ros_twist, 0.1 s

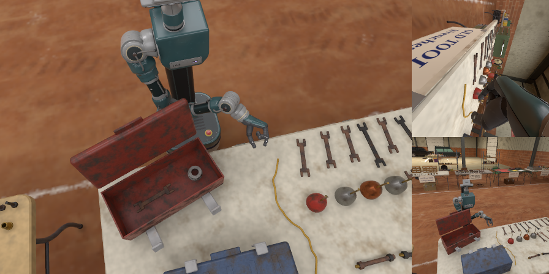R 472 249 830, 83 -4 -56, 5 100 1, 17, tips 15 25 124, 15 69 125, 6 44 74, -10 40 66, -21 39 60. Camera 847 -57 1959, -38 8 -92, 23 97 -1

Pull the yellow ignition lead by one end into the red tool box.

twist: {linear: {x: -0.001, y: -0.002, z: -0.081}, angular: {x: 0.00, y: 0.00, z: 0.00}}
gripper: {position: 0.017}
thumb: {thumb_x: 0.000, thumb_y: 0.000, thumb_z: 0.000}
index: {index_x: 0.000, index_y: 0.000, index_z: 0.000}
middle: {middle_x: 0.000, middle_y: 0.000, middle_z: 0.000}
ring: {ring_x: 0.000, ring_y: 0.000, ring_z: 0.000}
little: {little_x: 0.000, little_y: 0.000, little_z: 0.000}
